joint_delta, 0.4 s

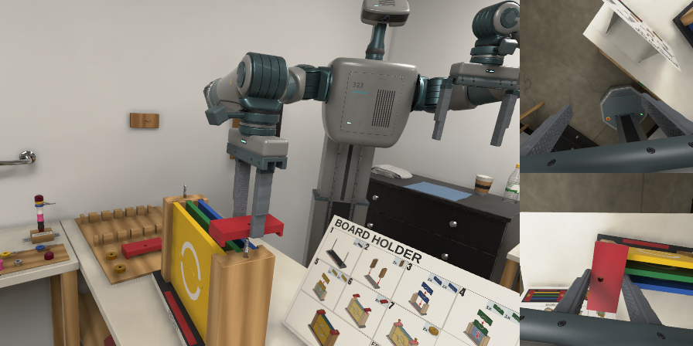R joints 76 35 -64 64 71 -101 79, 753 -351 317, 0 -1 -100, -82 -57 1, 55. L joints 104 35 -83 116 -73 98 -97, 505 135 495, 0 0 -100, 0 -100 0, 128. Torso joints 889. Base. Camera 1304 -317 551, -97 -4 -24, -6 99 10

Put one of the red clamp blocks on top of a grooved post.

R499499499498499504499490 L500500500499500500499500 B500500500
